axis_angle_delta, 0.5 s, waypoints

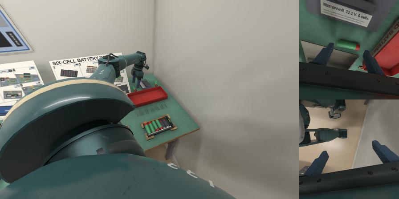R 242 -137 233, -2 18 -98, 99 17 1, 110. L 391 666 51, -26 5 -96, -17 -99 0, 74. Base. Head 53 42. Camera 79 67 490, 44 59 -67, 80 -60 0

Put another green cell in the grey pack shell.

right position: 0.0 0.0 0.0
left position: -0.1 0.2 -2.7; rotation: 0.81 -0.59 0.01 0.5
base: 0.0 0.0 0.0
head: -0.1 0.0
